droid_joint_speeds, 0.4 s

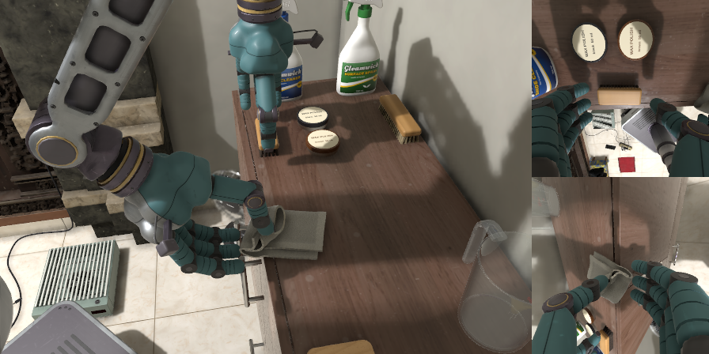R joints 21 60 2 144 -149 77 -3, 468 -370 32, 46 -45 -77, -54 55 -64, 52, tips 0 -42 232, 37 36 234, 0 39 234, -37 36 234. L joints -58 103 -77 64 75 71 40, 739 -217 75, 0 1 -100, -74 -67 0, 131, tips 0 81 232, 37 -78 235, 0 -78 235, -37 -78 234. Torso joints 198. Camera 97 -714 631, 58 46 -67, 59 -81 -4

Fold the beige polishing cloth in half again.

[0.00, -0.02, 0.00, 0.00, 0.00, -0.02, -0.01, 0.73, 0.000, 0.003, 0.001, 0.000, 0.000, 0.000, 0.000, 0.000, 0.000, 0.000, 0.000, 0.000, 0.00, 0.00, 0.00, 0.00, 0.00, 0.00, 0.00, 0.35, 0.000, 0.000, 0.000, 0.000, 0.000, 0.000, 0.000, 0.000, 0.000, 0.000, 0.000, 0.000, 0.000]
